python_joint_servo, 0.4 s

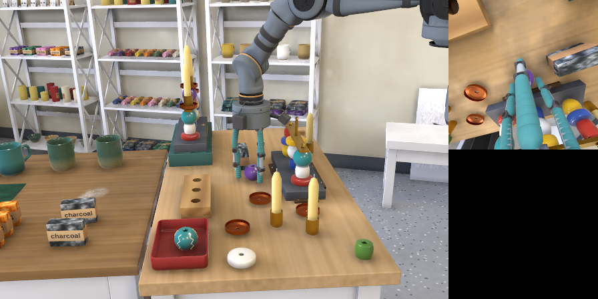R joints -8 -2 82 60 -12 45 -77, 669 99 19, -1 0 -100, 97 -26 -1, 63. Torso joints 873. Base. Camera -155 914 519, 71 -61 -35, -66 -75 -3
arm.servo_j([-0.139, -0.028, 1.432, 1.039, -0.204, 0.788, -1.349])
arm.gripper.move(0.063)
torso.move(0.873)
base.move(0.000, 0.000, 0.000)

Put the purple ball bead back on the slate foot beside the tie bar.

arm.servo_j([-0.139, -0.028, 1.431, 1.040, -0.204, 0.787, -1.348])
arm.gripper.move(0.045)
